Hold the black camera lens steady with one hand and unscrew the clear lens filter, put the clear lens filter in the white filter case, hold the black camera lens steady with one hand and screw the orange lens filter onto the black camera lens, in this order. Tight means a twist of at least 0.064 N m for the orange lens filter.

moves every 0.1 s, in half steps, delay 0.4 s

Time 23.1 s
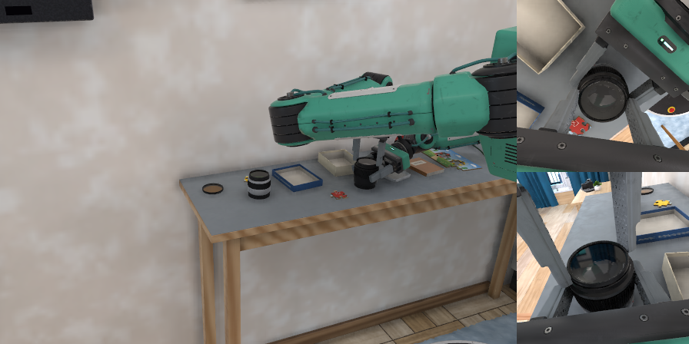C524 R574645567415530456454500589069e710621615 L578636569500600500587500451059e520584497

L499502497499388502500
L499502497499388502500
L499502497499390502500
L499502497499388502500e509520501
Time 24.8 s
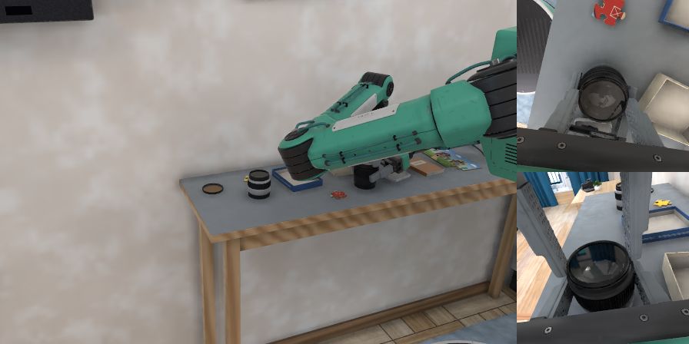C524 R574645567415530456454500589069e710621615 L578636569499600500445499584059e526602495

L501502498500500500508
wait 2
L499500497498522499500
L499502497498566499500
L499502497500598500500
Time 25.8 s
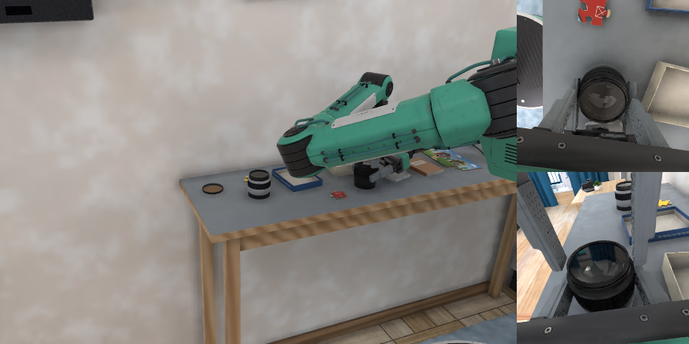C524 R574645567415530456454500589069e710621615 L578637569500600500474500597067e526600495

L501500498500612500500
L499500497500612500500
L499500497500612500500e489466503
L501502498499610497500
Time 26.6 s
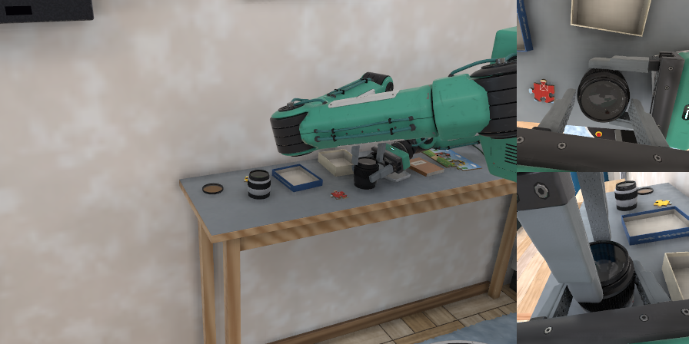C524 R574645567415530456454500589069e710621615 L578636569500600500598500518067e521589496

L501500498500612500500
L501502498501610498500
L501502498501612498500
L499502497500612500500e495472504
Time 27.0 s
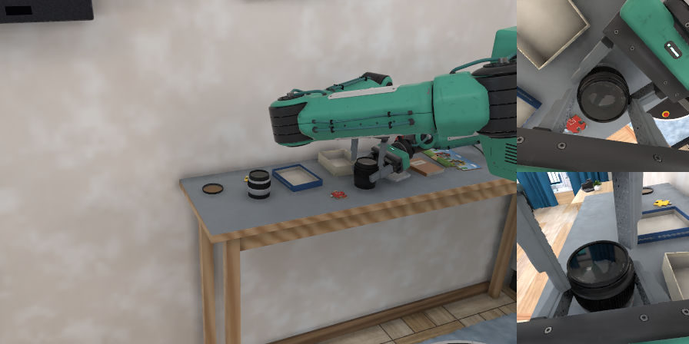C524 R574645567415530456454500589069e710621615 L578637569500600500580500441067e520584497

L501500498500610500500
L501500498500610500500
L500502500500612500500
L500502500500592500500
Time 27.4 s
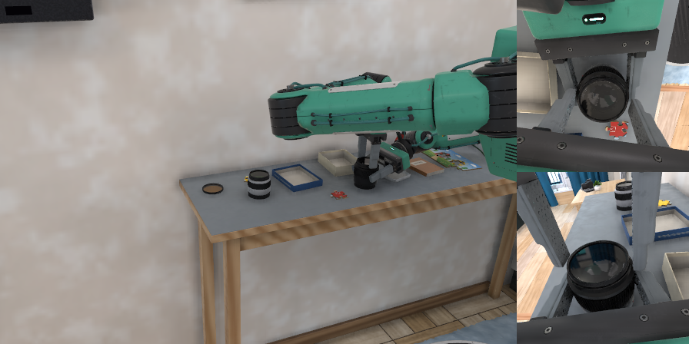C524 R574645567415530456454500589069e710621615 L578637569501600500511500401067e519580497

L501502498501548498500
hold
hold
hold
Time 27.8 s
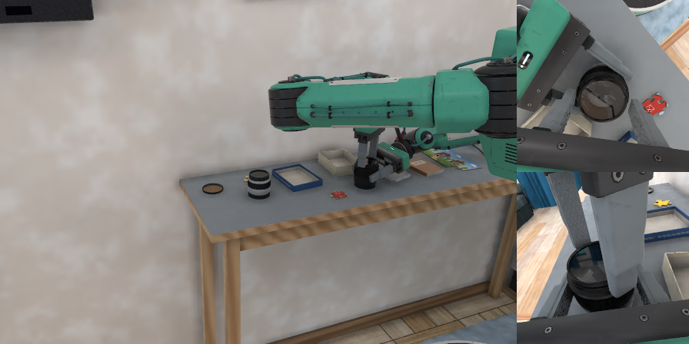C524 R574645567415530456454500589069e710621615 L578637569500600499436500423067e519576498

hold
hold
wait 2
L501498498
hold
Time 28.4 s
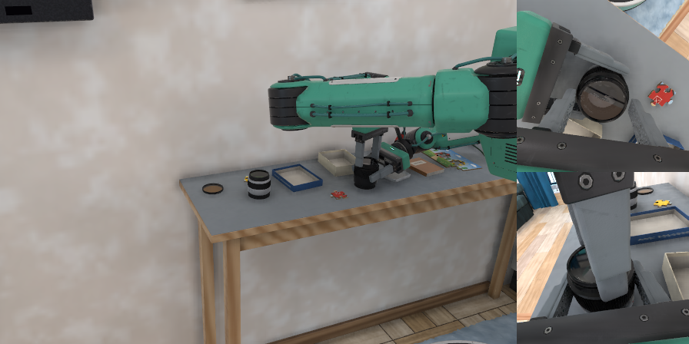C524 R574645567415530456454500589069e710621615 L578637569501600500427500432067e519575498

L501498498
hold
hold
L501502498
L501502498500500500484
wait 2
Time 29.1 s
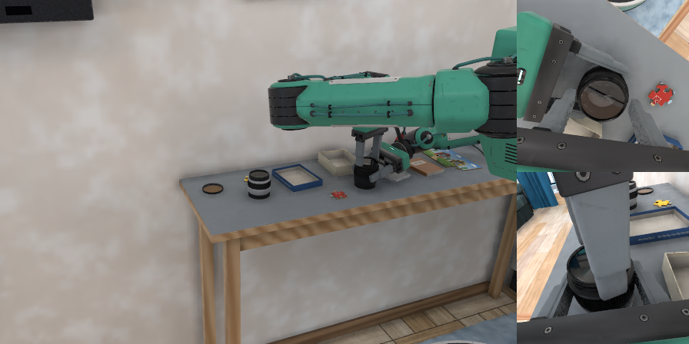C524 R574645567415530456454500589069e710621615 L578636569501600500427500432067e519575498

hold
L501502498502494501500
L501502498501456503500e499494502
L501502498499414502500
L501502498500392500500
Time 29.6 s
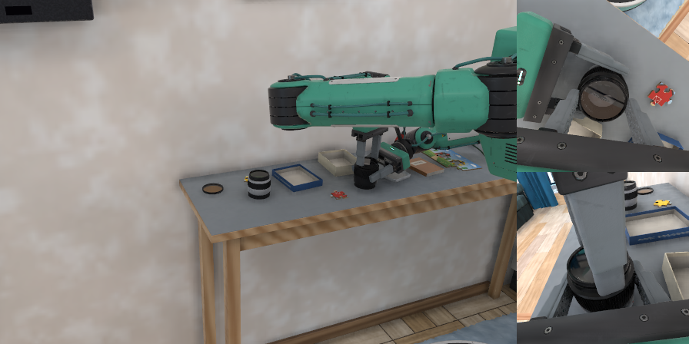C524 R574645567415530456454500589069e710621615 L578636569501600500427500432059e519575498

L501502498500388500500
L501502498498388499500e503510499
L501502498500390500500
L501502498500388500500
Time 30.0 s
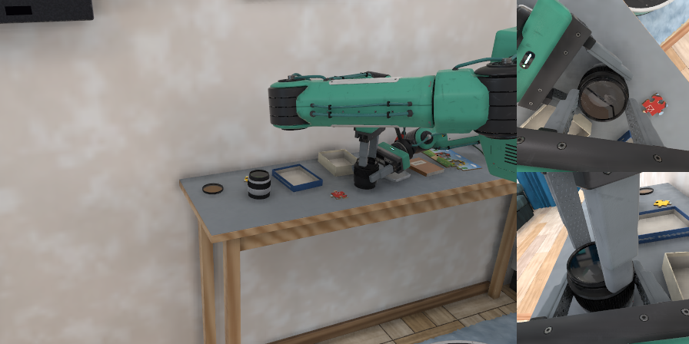C524 R574645567415530456454500589069e711621615 L579636569500600500452500412059e519576498

L501502498498388499500
L501502498498388499500e503514499
L501502498500388500500
L501502498500390500500
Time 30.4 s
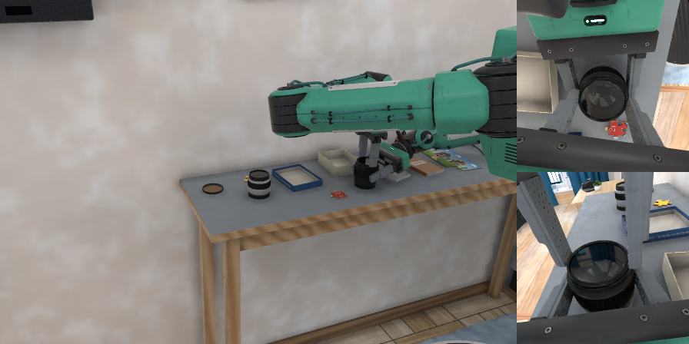C524 R574645567415531456454500589069e710620615 L579636569500600500522500402059e519579497

L501502498500390500500
L501502498500388500500e504514500
L501502498500388500500
L501502498500388500500
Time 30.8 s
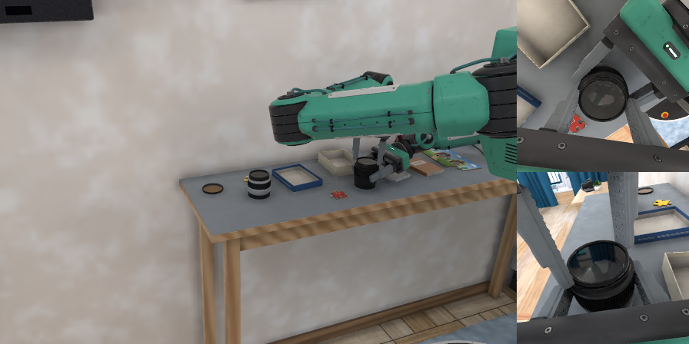C524 R574645567415530456454500589069e711621615 L579636569500600501591500459059e520584497

L501502498500390500500
L501502498500390500500e507520500
L501502498500388500500
L501502498500388500500
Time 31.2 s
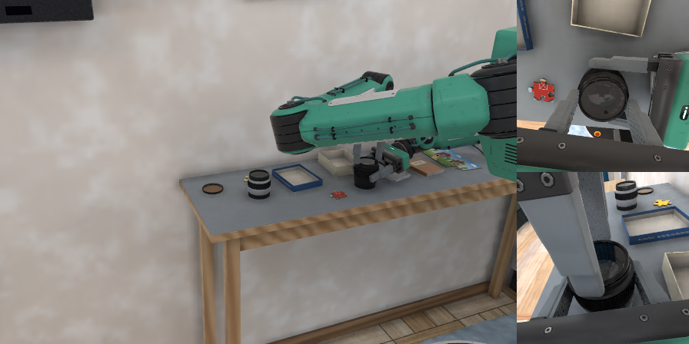C524 R574645567415530456454500589069e711621615 L578636569500600500592500539059e521588496

L501502498500388500500
L501502498500388500500e512522500
L502502497500396500500
L501504498500434500500
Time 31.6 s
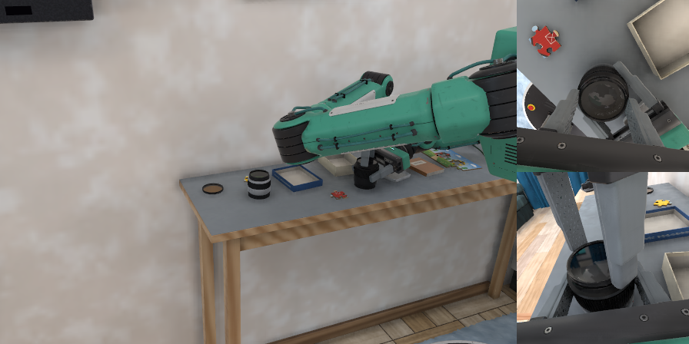C524 R574645567415530456454500589069e711621615 L578636569500600500534500594059e523594496

hold
hold
hold
L499498497
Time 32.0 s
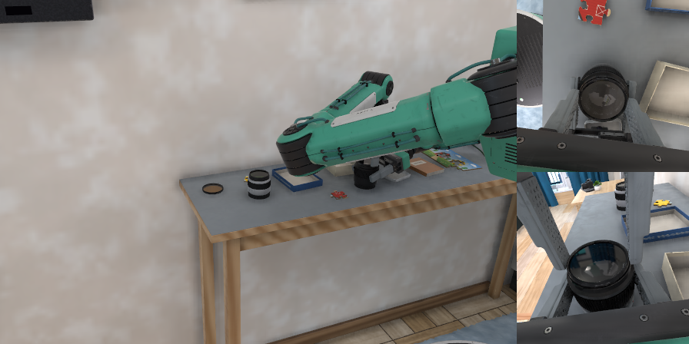C524 R574645567415531456454500589069e711621615 L578636569500600500456500590059e526600495

L499494497
hold
L501498498
hold
hold
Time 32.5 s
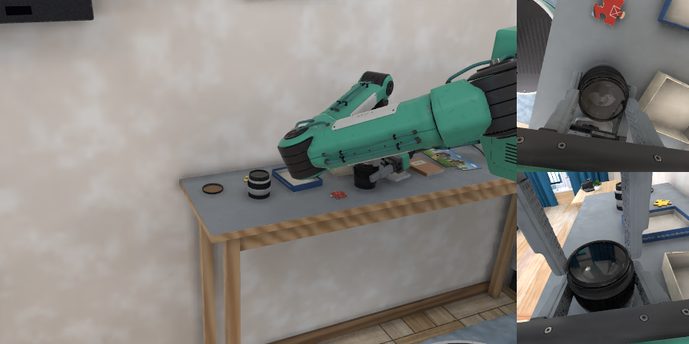C524 R574645567415531456454500589069e711621615 L578636569500600500446500584059e526601495

R501502498500500500500
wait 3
R501502498500500500525 L501494498
R504500500 L501486498
R518494509 L503480499
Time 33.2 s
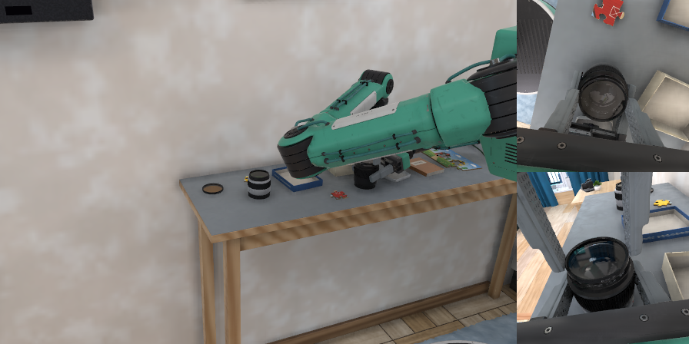C524 R574645567415531456454500589069e711621615 L578635569500600500447500585059e526601495

R536486517 L506476501500502500500
R557476525 L511476504500504500500e497466521
R571468521 L518476509500506500500e494450529
R575472491 L525480513500506500500e501458533
R571482452 L530484516500508500500e513478536
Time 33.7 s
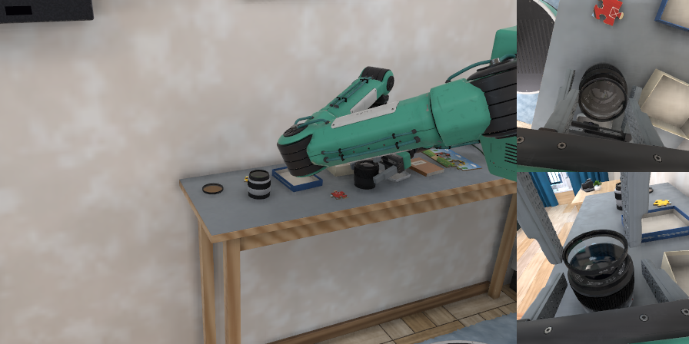C524 R575644568415531456454500589094e712620615 L579632569500600500447500585059e526600496

R562492420 L533490520500510500500
R552498405 L537494520500510500500
R544502407 L539498521500508500500
R541500415 L539500524500508500500
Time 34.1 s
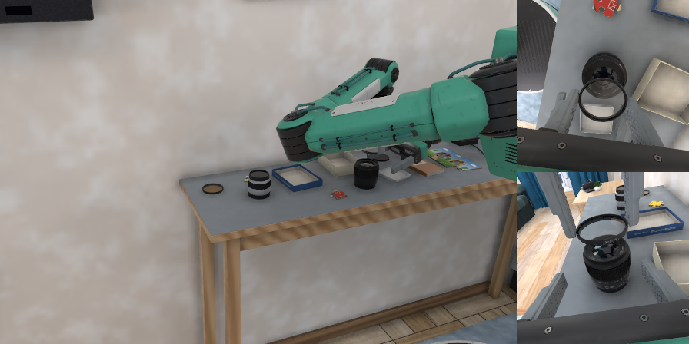C524 R589638571415531457454500589094e726611617 L582627572500600500450500587059e525593501

R535500430 L538506523503510499500
R526502445 L537512520503510499500
R514504469501500498500 L534520518500508500500
L531526518500508500500
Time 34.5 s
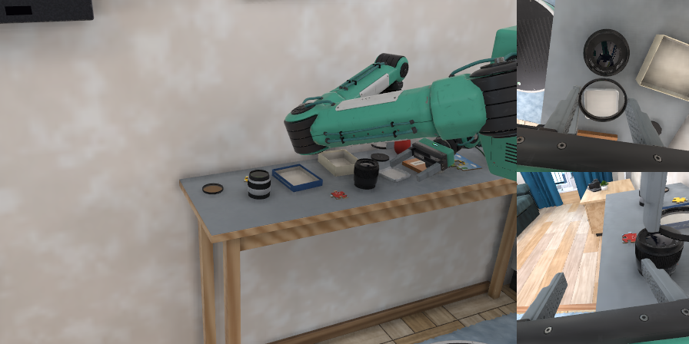C524 R601637553415530456454500589094e736618608 L590625576500600499456500590059e530592508

R499502497 L526534515500510500500
L518536509501508498500
L512536503503508499500
L508534502502506501500e504500505
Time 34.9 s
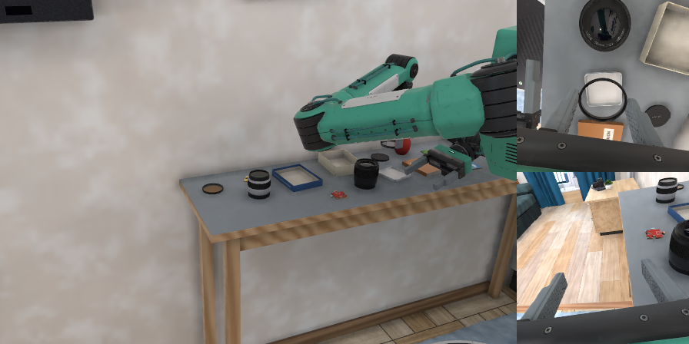C524 R607637542415531457454500589094e741625598 L598627581500600500462500592059e536593515

L504532500500506500500e504500505
L503530499500506500500
L501526498
L499522497500504500500
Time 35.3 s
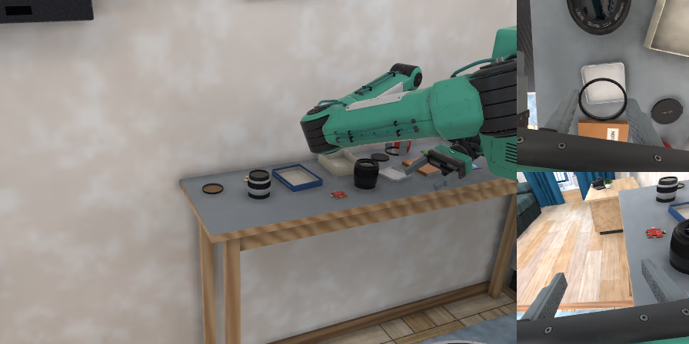C524 R607637542415531457454500589094e741625598 L602635584500600500468500595059e540596517

L499518497
L499514497
L499508497
hold
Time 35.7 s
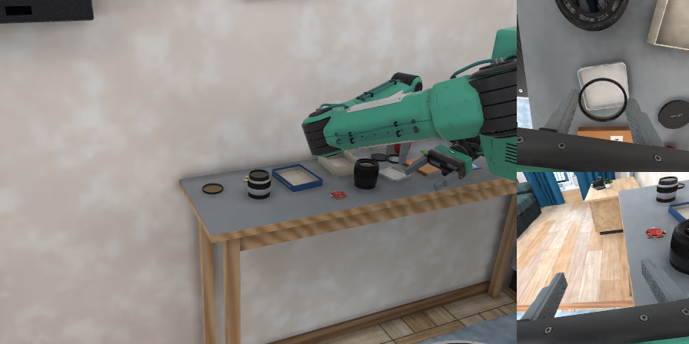C524 R607637542415531457454500589094e741625598 L603641585500600500472500596059e540598517

hold
hold
hold
hold
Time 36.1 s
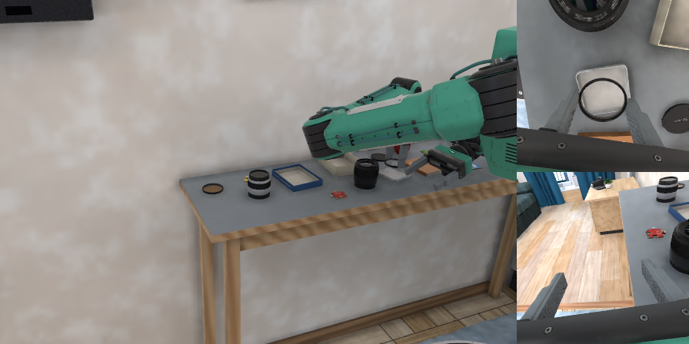C524 R607637542415531457454500589094e741625598 L603644584500600500473500596059e541599516

R500502496
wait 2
R499502497
hold
L503510499
L503522502
L504530505
L502532504
L503528499
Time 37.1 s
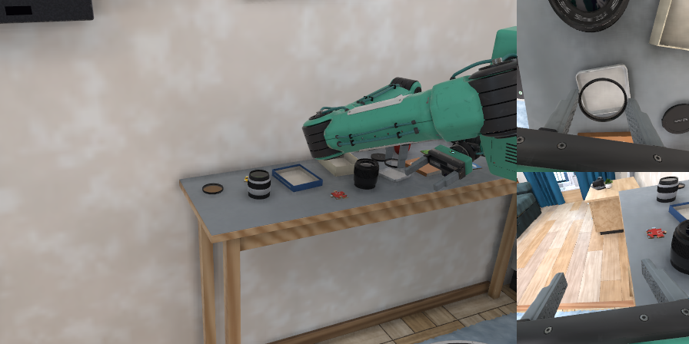C524 R607637542415531457454500589094e741625598 L603644584500600500473500596059e541599516

L503522499
L501514498
hold
hold
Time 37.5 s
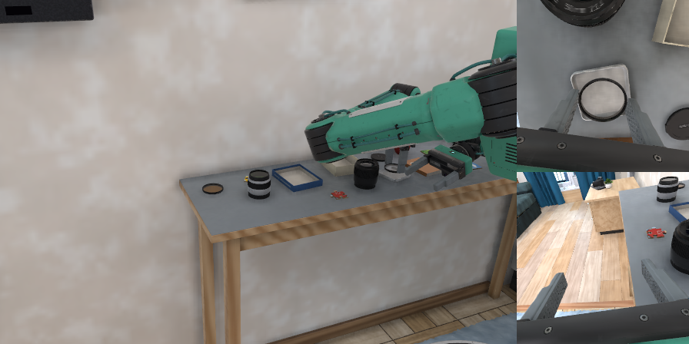C524 R607637542415531457454500589094e741625598 L603649586500600499473501596059e542601516

hold
hold
L499502497
hold
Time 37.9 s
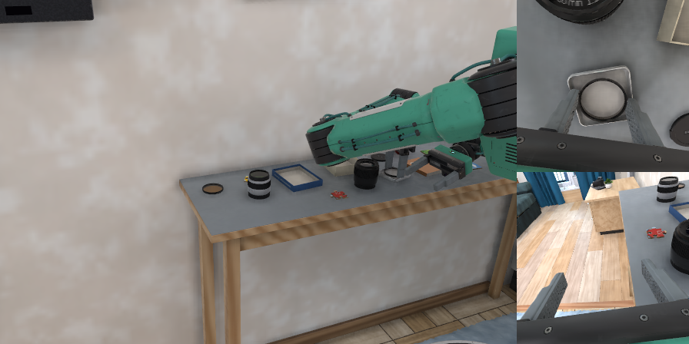C524 R607637542415531457454500589094e741625598 L604652586500600500473500596059e543603516

L498504496
hold
hold
hold
L499502497500500500516
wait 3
R499502502 L501490498
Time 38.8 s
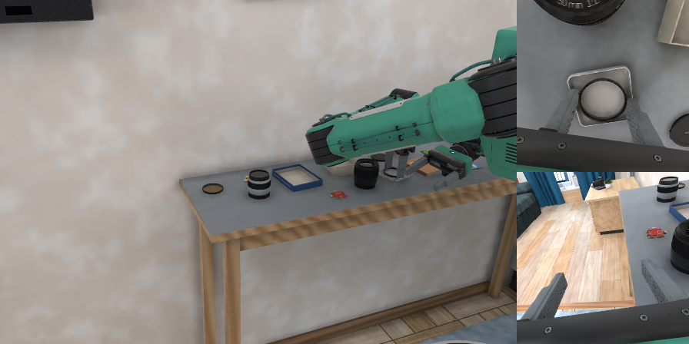C524 R607637542415531457454500589094e741625598 L604652586500600500473500596059e543603516

R497502505 L499470497
R495502509 L493444496e486466508
R494502510 L482426494500498500500e478454506
R493502512 L461420491500496500500e470454496
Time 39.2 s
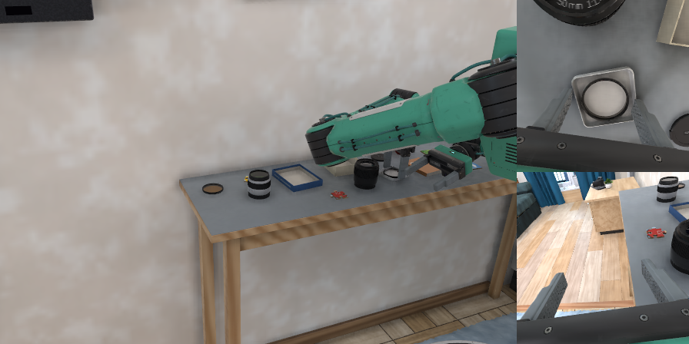C524 R607637542415531457454500589094e741625598 L603652586500600500473500596075e543603515

R490500513 L438426486500496500500e458458480
R489500514 L419442484500496500500e452464467
R490502517 L406456481500494500500e450466459
R490502520e488480528 L398472479498494499500e449472449
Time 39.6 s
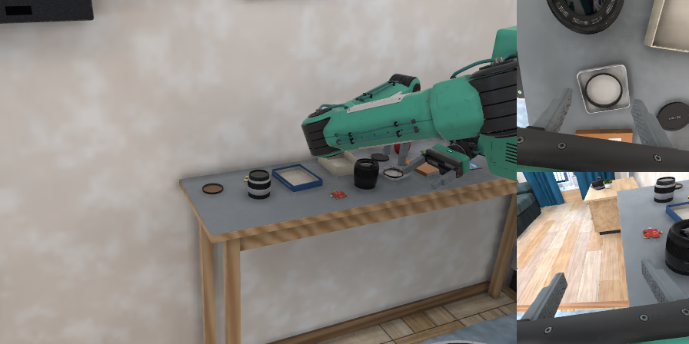C524 R606637544415531457454500589094e740624599 L601639585500600500472500596075e540598516

R490502520 L397482478500496500500e453476446
R488502521 L397492478500496500500e457480444
R487502522 L397496478500494500500
R487502525 L395500477500494500500
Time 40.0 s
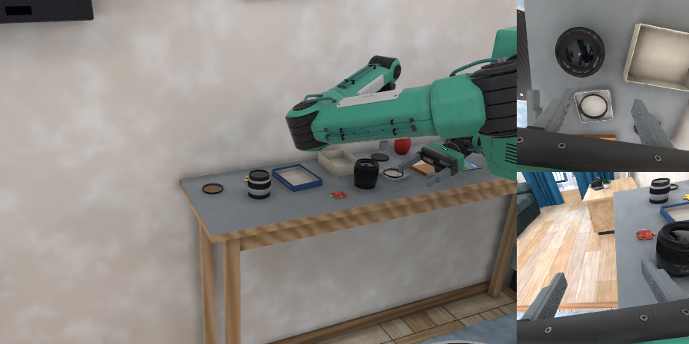C524 R604637548415531456454500589094e738622603 L583627582500600500468500595075e530591509

R486500527 L394502479500494500500
R486502527 L395502477
R486502527 L395502477499496502500
R486500527 L397500478499494502500e480480460
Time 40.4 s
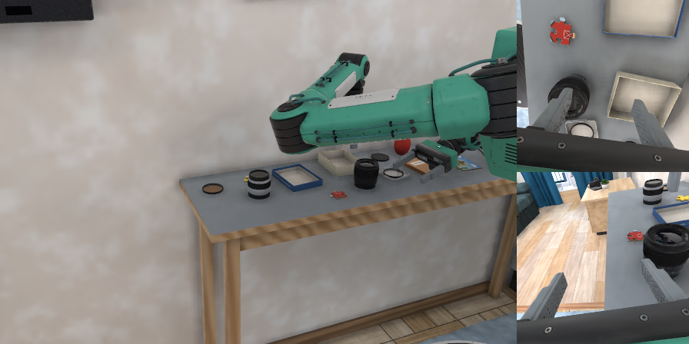C524 R601637553415531457454500589094e736619607 L561625578500600500465500594075e521587497

R486502527 L396500480502494501500e481480461
R486502527 L394502479502494501500e484480465
R487502525 L395502477500494500500e487482471
R488500523e484476523 L397502478500496500500e490482478
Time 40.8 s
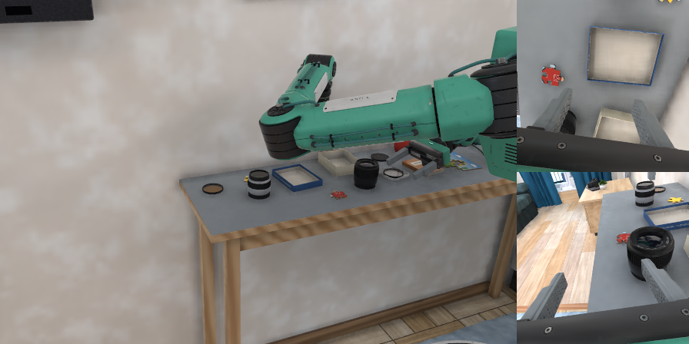C524 R598637559416531456454500589094e733615612 L538625573500600499462501593075e515586485

R489502522 L397502478500496500500
R489500522 L397502478501494503500
R490500520 L397504478501494503500
R491500518 L397510478500494500500
